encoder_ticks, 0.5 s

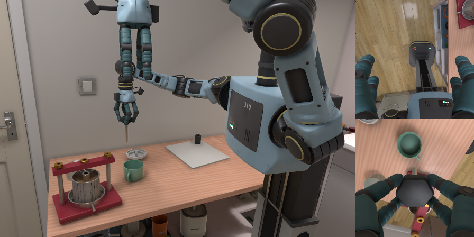R joints 56 71 -38 100 83 -110 -98, 448 -404 1119, 0 1 -100, -52 85 1, 31, tips 20 -23 130, 19 24 130, -19 24 131, -19 -24 130. L joints 154 10 -134 57 -27 108 -58, 457 122 1414, 0 0 -100, 0 -100 0, 112, tips 19 66 131, 19 -66 131, -19 -66 131, -19 66 131. Torso joints 791. Base. Camera 505 669 1490, -25 -91 -32, -97 24 5
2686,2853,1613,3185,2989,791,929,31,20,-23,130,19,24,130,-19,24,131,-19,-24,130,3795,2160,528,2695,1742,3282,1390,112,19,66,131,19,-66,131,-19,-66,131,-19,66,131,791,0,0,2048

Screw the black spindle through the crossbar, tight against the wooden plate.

3005,2512,1313,2819,2924,823,448,16,19,-2,122,21,-10,113,-17,-11,114,-17,10,113,3796,2159,529,2694,1743,3284,1391,112,19,66,131,19,-66,131,-19,-66,131,-19,66,131,790,0,0,2048
